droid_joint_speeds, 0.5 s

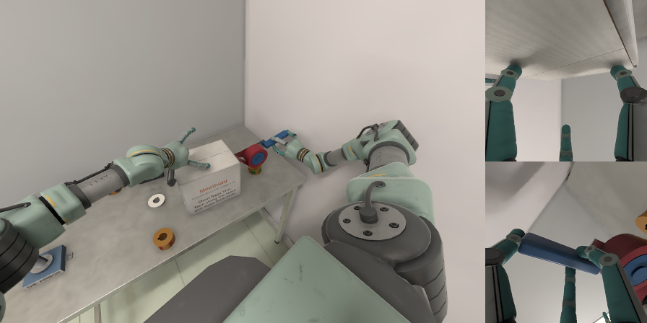R joints 57 78 -112 73 -69 -57 97, 513 -651 953, 99 -9 -10, 7 98 -19, 65, tips 0 -76 145, 19 16 149, -12 16 147. L joints 80 -4 -96 69 60 -34 -12, 613 -264 1032, 47 -70 -54, 57 71 -43, 142, tips 0 82 146, 71 -40 147, -71 -41 147. Torso joints 442. Base. Head -41 43. Camera 85 -60 1483, 55 -48 -69, -66 -75 0

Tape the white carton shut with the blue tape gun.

[0.03, 0.04, 0.01, 0.05, -0.01, 0.04, -0.04, 0.65, 0.000, 0.000, 0.000, -0.002, 0.001, 0.000, 0.000, 0.000, 0.000, 0.00, 0.00, 0.00, 0.00, 0.00, 0.00, 0.00, 0.00, 0.000, 0.000, 0.000, -0.001, -0.003, 0.000, 0.000, 0.000, 0.000, 0.000, 0.000, 0.000, 0.000, 0.00, 0.00]
